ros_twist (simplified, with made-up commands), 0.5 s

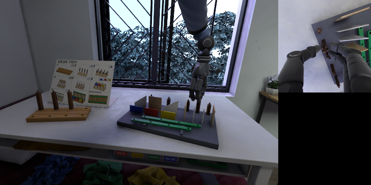R 927 -660 111, -6 0 -100, -91 40 5, 27, tips 0 -25 177, 15 24 178, -15 24 178. Base. Camera 147 -626 367, 89 34 -31, 36 -93 1

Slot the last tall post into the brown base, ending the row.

twist: {linear: {x: 0.001, y: 0.000, z: -0.001}, angular: {x: 0.00, y: 0.00, z: 0.00}}
gripper: {position: 0.012}
thumb: {thumb_x: 0.000, thumb_y: 0.019, thumb_z: 0.000}
index: {index_x: 0.000, index_y: -0.016, index_z: 0.000}
middle: {middle_x: 0.000, middle_y: -0.014, middle_z: 0.000}
cmd_vel: {linear: {x: 0.000, y: 0.000}, angular: {z: 0.000}}
